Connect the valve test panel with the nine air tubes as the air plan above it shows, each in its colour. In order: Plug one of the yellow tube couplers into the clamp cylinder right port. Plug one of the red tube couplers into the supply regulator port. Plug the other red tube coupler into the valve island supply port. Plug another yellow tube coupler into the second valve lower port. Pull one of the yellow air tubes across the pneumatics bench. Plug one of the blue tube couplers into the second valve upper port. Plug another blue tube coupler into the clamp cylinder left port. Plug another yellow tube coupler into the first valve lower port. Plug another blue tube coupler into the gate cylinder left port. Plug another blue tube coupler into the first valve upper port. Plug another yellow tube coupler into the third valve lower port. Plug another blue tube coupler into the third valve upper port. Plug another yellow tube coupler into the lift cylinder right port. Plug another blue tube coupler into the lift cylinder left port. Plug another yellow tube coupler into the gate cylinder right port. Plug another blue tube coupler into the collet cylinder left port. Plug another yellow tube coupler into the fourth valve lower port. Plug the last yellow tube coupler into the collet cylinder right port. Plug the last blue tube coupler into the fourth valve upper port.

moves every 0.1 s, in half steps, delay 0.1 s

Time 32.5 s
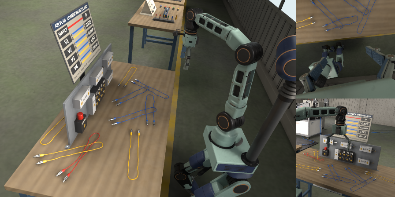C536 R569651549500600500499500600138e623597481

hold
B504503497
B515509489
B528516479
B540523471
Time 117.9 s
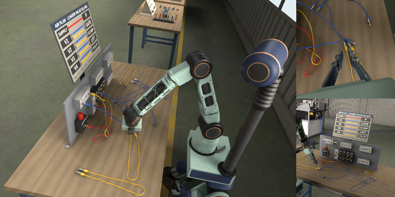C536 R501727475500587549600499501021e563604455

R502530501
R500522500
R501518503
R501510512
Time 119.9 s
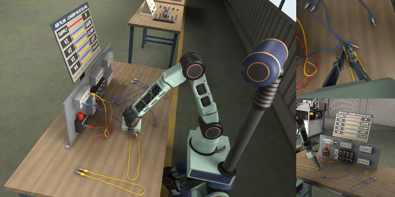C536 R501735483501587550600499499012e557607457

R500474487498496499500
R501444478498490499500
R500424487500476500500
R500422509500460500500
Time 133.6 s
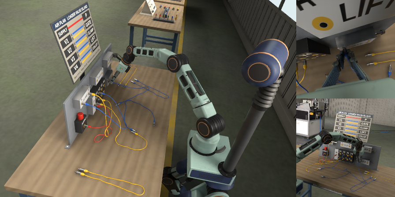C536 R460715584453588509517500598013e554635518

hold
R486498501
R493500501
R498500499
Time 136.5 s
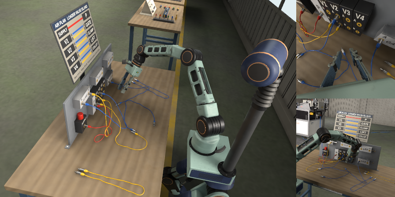C536 R480713558459587471441499581034e571628521

R503550490500480500500
R500542496500490500500
R501520498
hold
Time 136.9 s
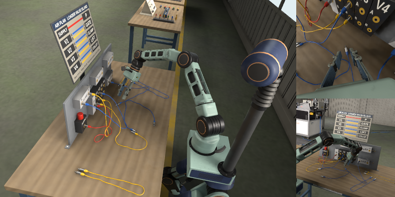C536 R481723555465586464427499569034e568634525

hold
hold
R492522494500504500491
R486542488500506500500
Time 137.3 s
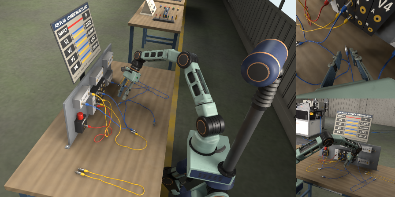C536 R480723555465586464427499569034e568634526

R488548489
R495536497500504500500
R498528499
R500522500
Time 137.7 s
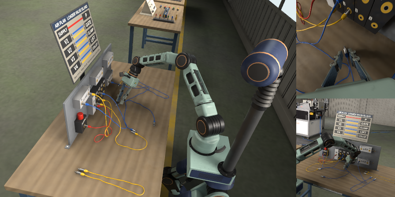C536 R478733553464586465430499571025e567637527

R500512500
hold
R500506500500500500476
hold
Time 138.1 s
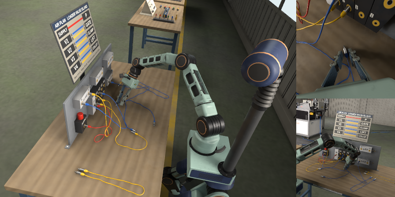C536 R478734553463586465430499571025e566638527

hold
R498504504
hold
hold
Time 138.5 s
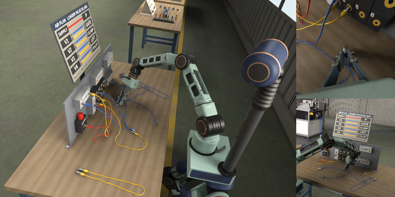C536 R478735553464586465430500571013e566638527

hold
hold
R499474502502504501500
R500442500503510499500
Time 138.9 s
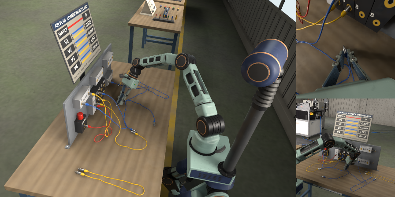C536 R478734553463586465430500572012e566638527

R498424490501524498500
R494426477500538500500
R491428457500548500500
R489426435498556499500
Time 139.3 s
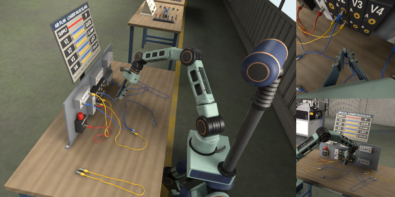C536 R478719550457587475448499585012e570626519

R487434423499558497500
R483444421501558498500
R476454422501556498500
R466468432498550499500
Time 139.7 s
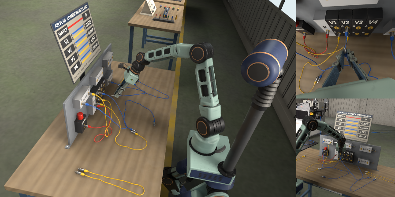C536 R474705533451587496489499599012e575608495

R451490456498538499500
R440512477498526499500
R442524494500512500500
R452526504
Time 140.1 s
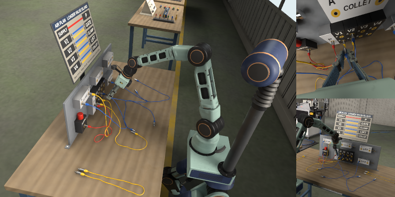C536 R464704525452587507514500599012e570605484

R475514505
R492504502
hold
hold
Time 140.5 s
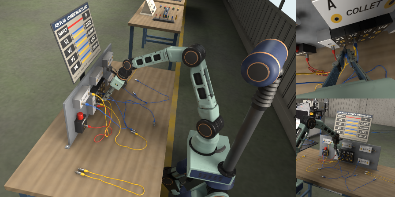C536 R459707525452587508515499599012e565608486

R491500500500504500500
R482500500500508500500
R480500499
R484500500
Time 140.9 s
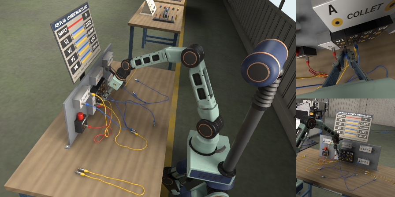C536 R456707525452587509518499598012e563608486

R489500503
R490500502
R491500500
R493500501
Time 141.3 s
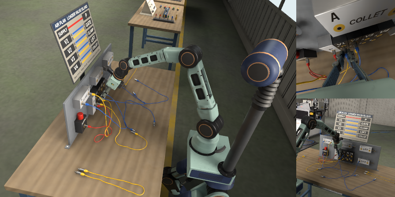C536 R454707526452587510518499598012e561609486

hold
R495500502
hold
hold
R496500500
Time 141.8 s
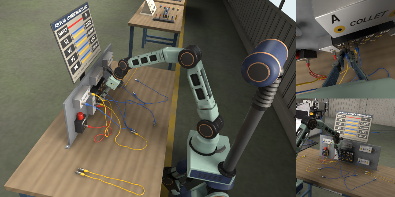C536 R453707526452587509518499598012e560610486

hold
hold
hold
R487500502
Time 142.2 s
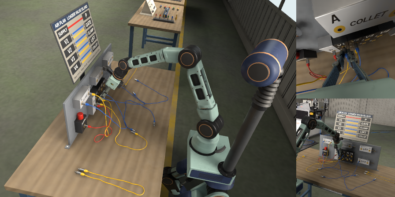C536 R453707526452587510518499598012e560610486

R480500503
R478500504
R475496505
R472496506
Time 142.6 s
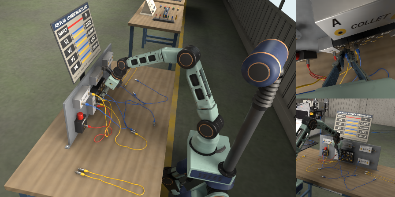C536 R452707526453588509518499598012e559611487

R472496506
hold
hold
hold
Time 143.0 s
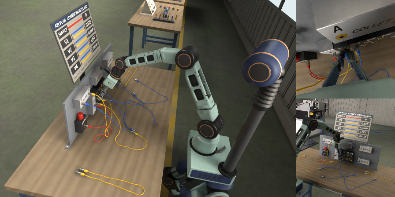C536 R451707526455589509518499598013e557612487

R485500503
R492502502
R499502502
R504502500
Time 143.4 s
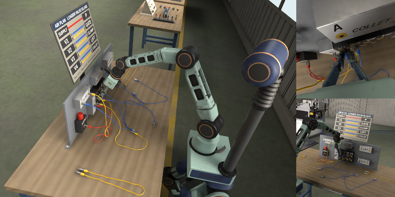C536 R451707526453588509518499598013e558611487

hold
hold
R504502500498500499514
hold
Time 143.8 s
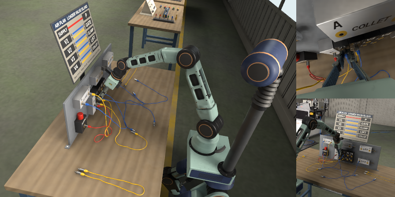C536 R451707526451587510518499598013e559611487

hold
hold
R501496498
R517480498
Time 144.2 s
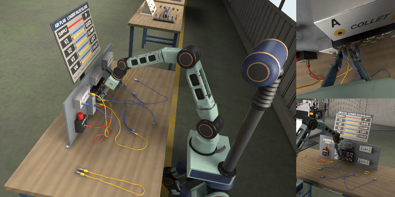C536 R452707526452587509518500598027e559611487

R537462495
R558446490
R575444488499500497500
R592454485498500495500
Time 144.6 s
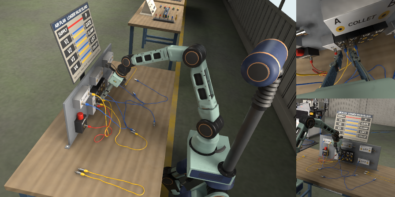C536 R459700525452587509518500598027e567606483

R602468484499500493500
R604482483499500493500
R605492481498500492500
R594498485498500492500
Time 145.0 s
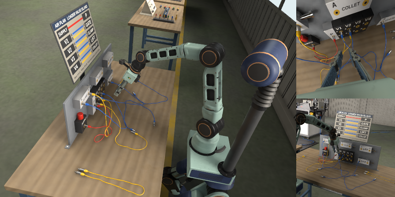C536 R480692522454588509518499598027e583599473

R576500489
R544502494498500495500
hold
R500502500
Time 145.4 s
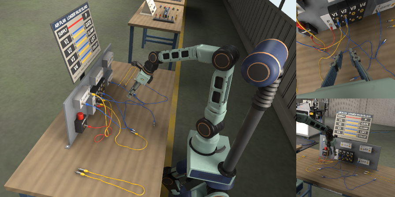C536 R496692519457590509519499598027e592597464

hold
hold
R500500500 B500497500
B500493500
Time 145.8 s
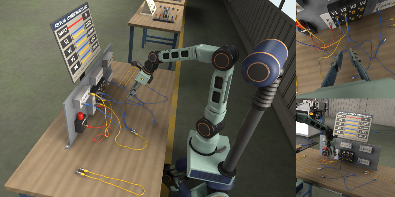C536 R496692519458591508518499598027e592597465

B500489500
B501484500
B502480500
B502476500
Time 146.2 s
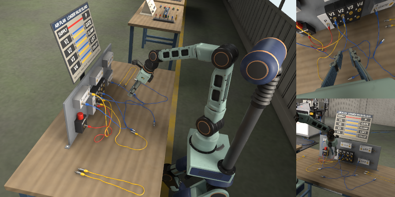C536 R497692523458591508518499598027e592597469

B501473500
B502470501
B502468501
B502465500
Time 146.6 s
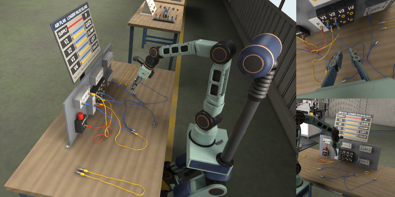C536 R498692535458591508518499598027e593597481

B502464500
B503463500
B503463500
B502463500
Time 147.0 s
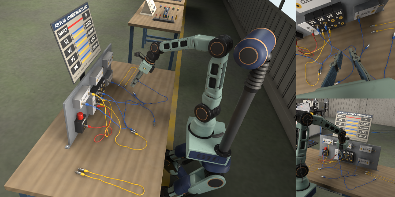C536 R499692551458591508518499598027e594597496

B502464500
B502466500
B502468500
B502470500
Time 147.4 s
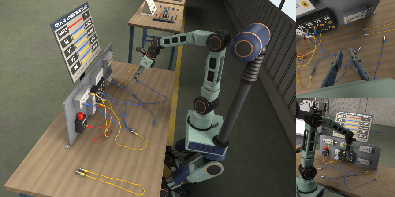C536 R500692567458591508518499598027e596597512

B502473500
B502477500
B501481501
B501485501
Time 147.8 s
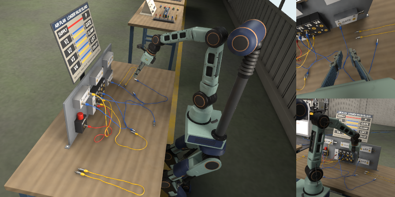C536 R501692579458591508518500598027e597597524

B501489500
B501494499
hold
hold
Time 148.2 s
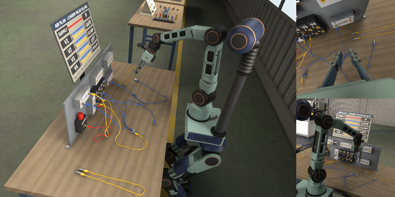C536 R501692584458591508518500598027e597597529

R490510515500484500506
R479520534501468503500
R472528548500456504500
R470530552500448504500
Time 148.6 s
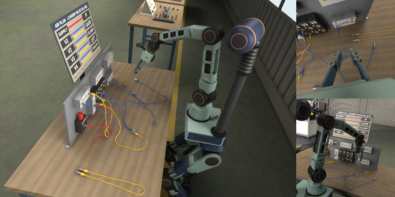C536 R499694587457590504507499600033e593598534

R468532556500444504500
R467534557500444504500
R467536557497442505500
R468540556497442505500
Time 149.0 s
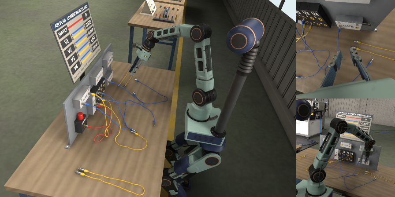C536 R492701599457589485467499594033e582605553

R471544550499444506500
R474548545500444504500
R481550535498450504500
R487550525498458504500
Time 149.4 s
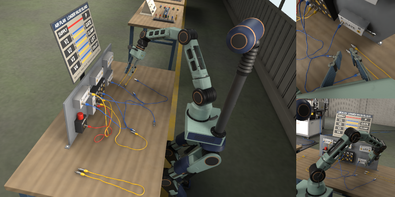C536 R486710610466587466429500571033e570621575

R493552512499472502500
R496554503499484502500
R498534499
R501510503502500501500
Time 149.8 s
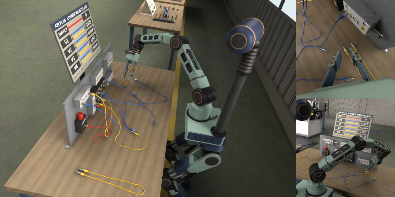C536 R484722613474586457415500552033e563635585

hold
hold
R499500502500484500500
R499500502500468500500
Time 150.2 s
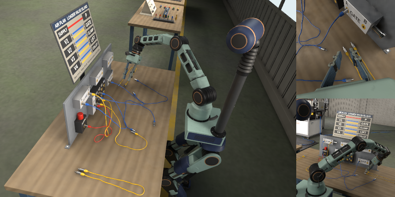C536 R484723613473586457414499552033e563635585

R495504504500462500500
R495502504500464500500
R496502503500478500500
hold
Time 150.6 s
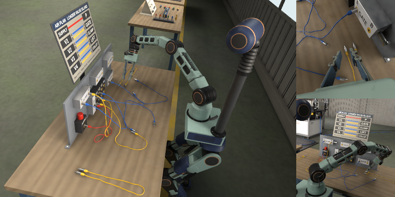C536 R483723614485586452404499528033e557645588

hold
R497522489500500500492
R493542483500498500500
R494544486
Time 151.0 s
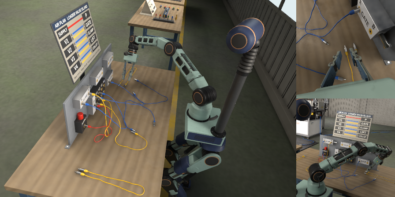C536 R483725613486587452403499525031e556647589

R499536493
R501528498
R500520500
R500512500
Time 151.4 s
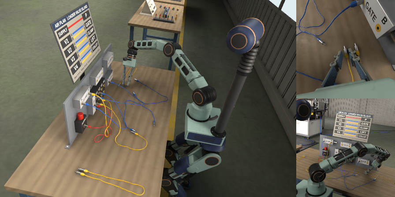C536 R482733611487586451403499524025e555649589

hold
hold
R500504500500500500475
hold
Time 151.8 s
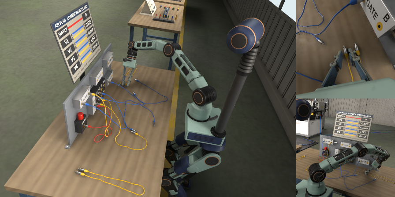C536 R482734611487586452403499524024e555649589

hold
hold
hold
hold
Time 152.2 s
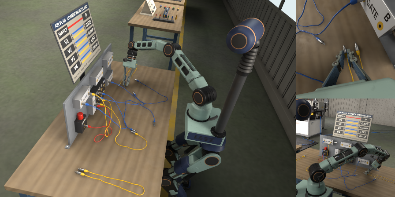C536 R483735611487586451403499524013e555649589

hold
hold
R497472501500502500500
R498442499500508500500
R506422489500522500500
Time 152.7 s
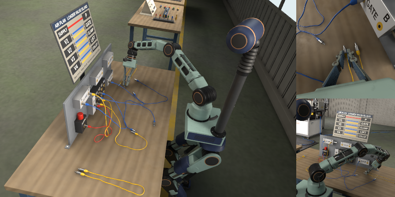C536 R482733611487586451403499525012e555648589

R512418477500534500500
R522416455500544500500
R531416433500552500500
R534430411500556500500
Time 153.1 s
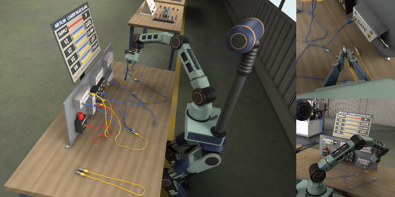C536 R485715606475587456412499547012e565629581

R529448400498556499500
R514466389496554498500
R498480381496554498500
R484498381499554497500
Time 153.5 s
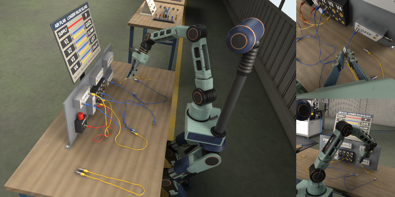C536 R490703585459586471440498580012e582605556

R475508385499554497500
R469518397500552500500
R463528412500548500500
R456534429498544499500
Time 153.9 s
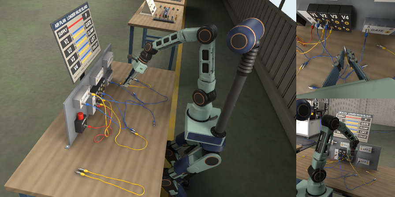C536 R485704560451587490477499597012e588599536

R447536447498542499500
R440538463500538500500
R437538482499526502500
R438536497499516502500
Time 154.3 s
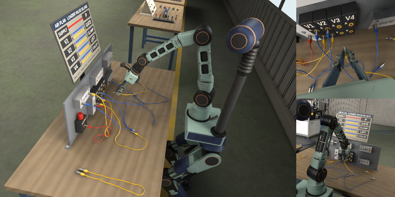C536 R474712548451587505507499600012e580600532

R447532506
R462522507500504500500
R483510507
R496502503
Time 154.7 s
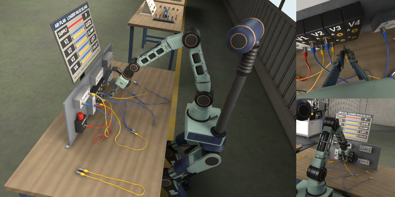C536 R463719548452587508515499599012e567605532

hold
hold
hold
hold
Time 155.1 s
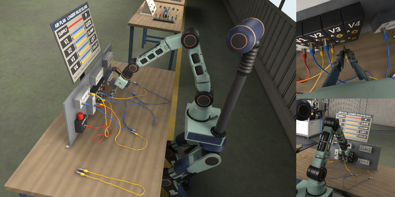C536 R463719548451587508515499599012e566605532

hold
R499500502
hold
hold
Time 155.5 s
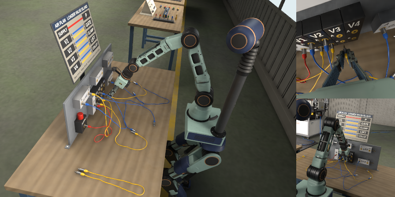C536 R463719548451587508515499599012e566605533

R491500500501498503500
R482502500
R481502501500498500500
R486500501
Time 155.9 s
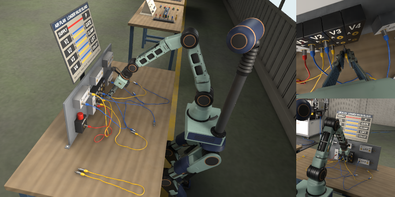C536 R461719548450586508514499599012e565606533

R488498501
R488500501
R490500502
R491498500
